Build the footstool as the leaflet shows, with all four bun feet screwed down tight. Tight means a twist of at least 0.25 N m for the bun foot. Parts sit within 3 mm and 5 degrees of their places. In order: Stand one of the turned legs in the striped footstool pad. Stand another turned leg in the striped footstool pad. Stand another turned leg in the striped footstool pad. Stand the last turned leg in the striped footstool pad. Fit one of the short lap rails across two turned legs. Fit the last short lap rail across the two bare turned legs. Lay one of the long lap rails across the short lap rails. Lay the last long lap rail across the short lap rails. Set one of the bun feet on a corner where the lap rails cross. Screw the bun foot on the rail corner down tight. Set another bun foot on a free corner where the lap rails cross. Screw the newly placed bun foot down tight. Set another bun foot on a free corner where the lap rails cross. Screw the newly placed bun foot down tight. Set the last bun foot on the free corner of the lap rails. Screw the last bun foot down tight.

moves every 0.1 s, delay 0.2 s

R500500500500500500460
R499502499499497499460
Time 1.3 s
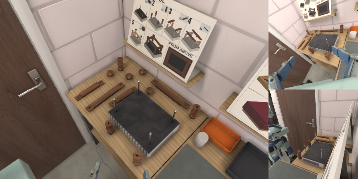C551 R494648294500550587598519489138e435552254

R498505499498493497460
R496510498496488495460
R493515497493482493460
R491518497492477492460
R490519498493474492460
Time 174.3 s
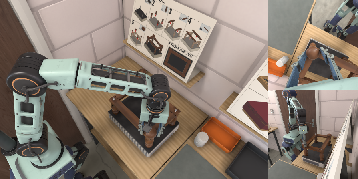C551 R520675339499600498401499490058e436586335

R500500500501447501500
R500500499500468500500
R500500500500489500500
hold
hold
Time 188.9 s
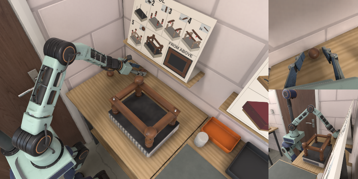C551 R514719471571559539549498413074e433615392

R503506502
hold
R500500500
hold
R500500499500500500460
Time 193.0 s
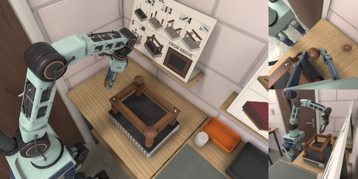C551 R469678408464593488467499594050e438591353

R515488479498469498500
R516489481497469498500
R519492482497470499500
R522494482496470499500
R524495481495469499500
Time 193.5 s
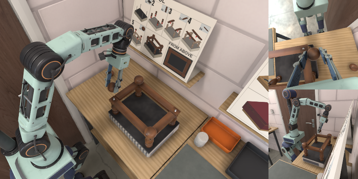C551 R477671396481593468419503559050e437590352

R526497480495470499500
R530500479494470499500
R533502479493469499500
R534504480492469499500
R535505481492470498500
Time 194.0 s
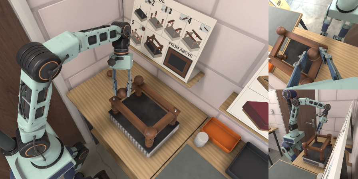C551 R492670385505589454400508504050e435589349

R538505482491471497500
R542505483491470497500
R545503485492470496500
R548500486492470494500
R550496488493470493500
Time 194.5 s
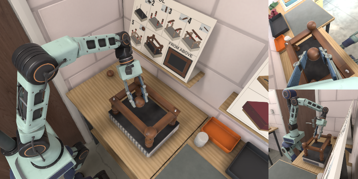C551 R513673375535580451415506448050e434587346

R551494490493470492500
R549492493494471491500
R545491496495471490500
R536493497495472492500
R525498499495474494500
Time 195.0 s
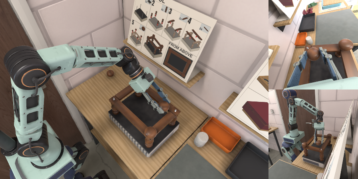C551 R540670369568566470456505411050e431585339

R515504501496481496500
R507508501498488498500
R503506501499494499500
R500502500
hold
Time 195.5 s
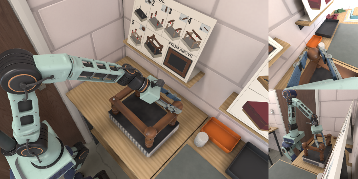C551 R550671368580559492490499400050e429584336

hold
hold
R499502499500501501500
R498504499
R498504500
R499504500
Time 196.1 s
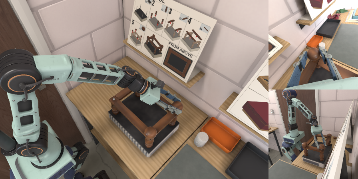C551 R550672368580559492490499400050e429584336

R500504500
R500504500
R500505500
R500505500
R500504500
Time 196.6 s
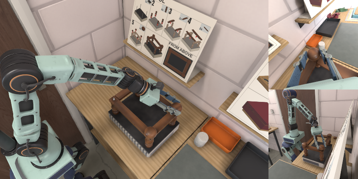C551 R550673368580559492490499400050e430584337

R500503500
R500500500
hold
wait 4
R500500500500500500514
R500500500501500500500
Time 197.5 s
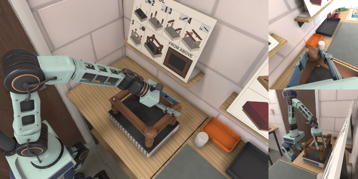C551 R550675368580559492490499400050e431585337

hold
hold
hold
R500499500500501502500
R500499500501501506500
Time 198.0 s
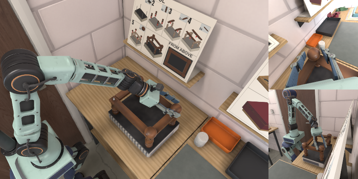C551 R550675368580559492490500400064e431584337

R501498500502502511500
R502497500502504515500
R502497501502505519500
R501498501503505522500
R501498501504506523500e534514491
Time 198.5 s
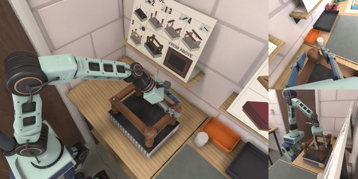C551 R550673368565576490484500401064e435586335

R501499500505506523500
R502501500505506523500
R502503500505506522500
R501504500506506520500
R501504499506505519500
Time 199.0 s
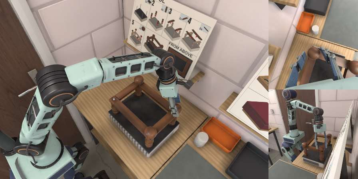C551 R551673368526596493474500404064e456597332

R501503499504504515500
R502503500502503510500
R501502500501502505500
hold
hold
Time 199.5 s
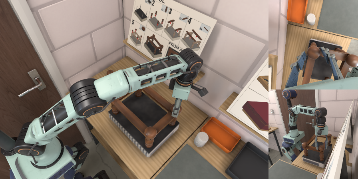C551 R551674368502600500467500406064e470610334

R499500500500500500500
R500500500500500500460
R500500500500508500460
R500500500499520500460
R499500500499535500460
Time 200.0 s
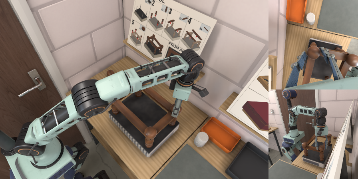C551 R551674368501600500462501407052e470610334

R499500501500548499490
R499500501499554500490
R499500501499554500490
R499500501499556499500
R499500501499556500500
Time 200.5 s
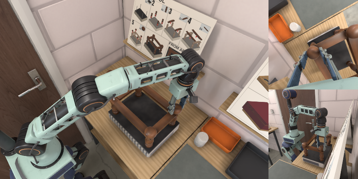C551 R551674368501600499405500469049e469609338

R499500501500555500500
R499500501500555499500
R499500501499555499500
R499500501499555500500
R499500501499556500500
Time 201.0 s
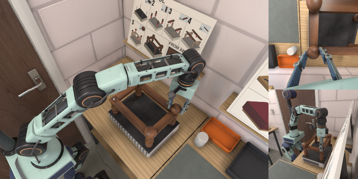C551 R551674368499600499427500568049e468610342

R499500501499555499500
R499500501499556499500
R499500501498556500500
R499500501498556500500
R499500501498556500500
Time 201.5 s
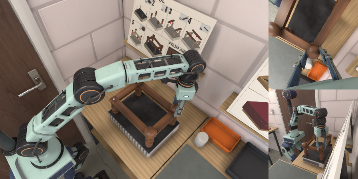C551 R551675368499600501523499597049e467609346

R499500501499556500500
R499500501499555501500
R499500501499555501500
R499500501499555500500
R499500501499555500500
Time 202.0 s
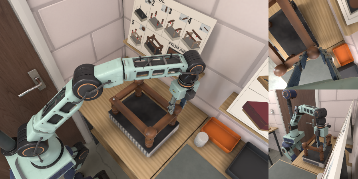C551 R551675368500600502596500527049e466609350

R499500501499555500500
R499500501499555500500
R499500501499555500500
R499500501499539500500
R499500501500516500500
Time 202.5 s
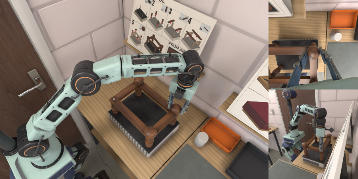C551 R551675368501600501571500430049e464609354

hold
hold
R500500500500500500500
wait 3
R499500501499487500514
R499500501498474500509
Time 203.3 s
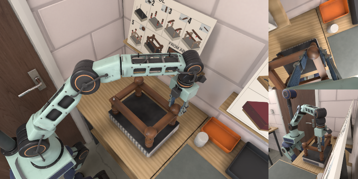C551 R551675368501600502560501420049e464609355

R499499501499460499500
R500500500500449500500
R500500499501445501500
R501501500501443501500
R500500500500444500500
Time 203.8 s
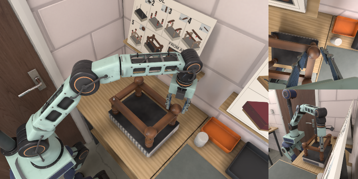C551 R551675368501600501599499486058e464608352

R500500500500444500500
R500500500501445501500
R500500499501444501500
R500500500501443500500
R500500501501443500500
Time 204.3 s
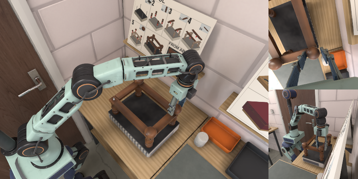C551 R551675368500600501560499580058e466609347

R500500500500444500500
R500500500500445500500
R500500500500444501500
R500500500500444501500
R500501500501444501500
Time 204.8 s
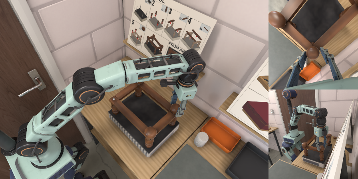C551 R551674368499600501458499591058e468609344

R500499500501444500500
R500500499500443500500
R500500500500444500500
R500500500501443501500
R500500500501447501500
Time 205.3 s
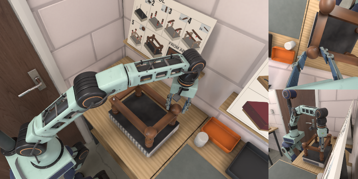C551 R551675368499600499400499496058e469610340

R500500500500467500500
hold
hold
hold
R500500500501512499460
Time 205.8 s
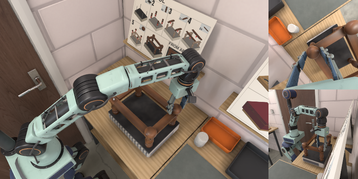C551 R551675368499600498410499457058e469610339

R501500500501525498460
R500500500500539498460
R500500500500551499490
R500500500500556500490
R500500500499556500490
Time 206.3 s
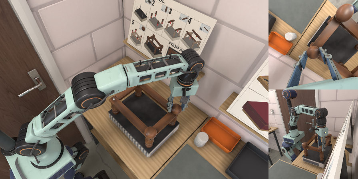C551 R551675368500600500401501512049e468609340

R499500500499556499500
R499500500499556499500
R499500500499556500500
R499500500499557500500
R499500501499557500500
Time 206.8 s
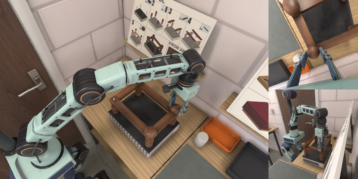C551 R552675368499600500463500593049e468609345

R498500501498556500500
R498500501498556500500
R498500502498556500500
R498500502499556500500
R499500502499556500500
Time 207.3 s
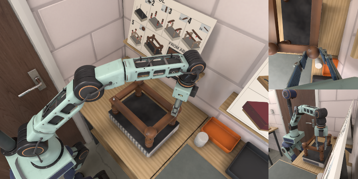C551 R552675368500600501564500577049e466609349

R499500502499557500500
R499500502499556500500
R499500503499556500500
R499500503500556500500
R500500503500555500500
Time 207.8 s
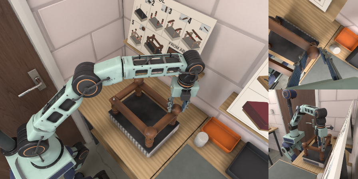C551 R551675368500600500598500479049e465610353

R500500502500552500500
R500500502500533500500
hold
R500500502500501500500
hold
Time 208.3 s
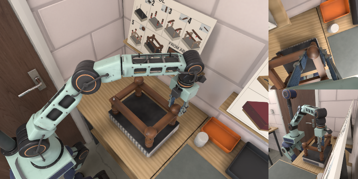C551 R551675368500600501560501420049e465610356

R500500502500497500514
R501500502499487499509
R501500502499475499500
R500500500499461500500
R500500499500449500500
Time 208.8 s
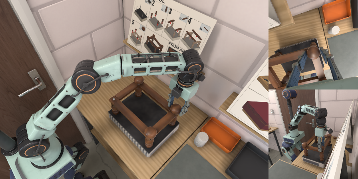C551 R551675369501600500574499433058e464610356

R500500500501445500500
R500500500501444501500
R500500500500444501500
R500501500500444500500
R500500500501443500500
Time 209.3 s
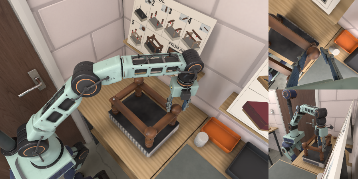C551 R551675368501600500592499539058e465609351

R500500500501444501500
R500500500500445501500
R500500500500444500500
R500500500501444500500e503499488
R500500500501444500500
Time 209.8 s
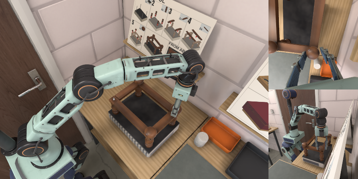C551 R551675368500600501521499598058e466609347

R500500500501444500500
R500500500500444501500
R500500499500444501500
R500500500500444500500
R500500500500444500500
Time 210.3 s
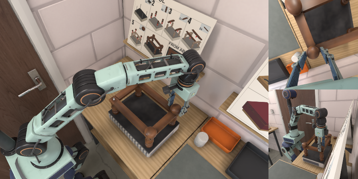C551 R551675368499600500424499565058e468609342

R500500500500444501500
R500501500501444501500
R500500500501447500500
R500499500500468500500
R500500501500489500500
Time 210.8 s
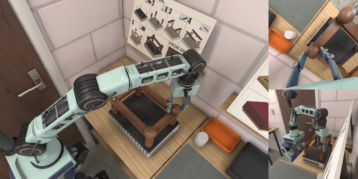C551 R551675368499600500406499466058e470610338

hold
hold
R500500500500512499460
R500500500500525498460
R500499500500539499460
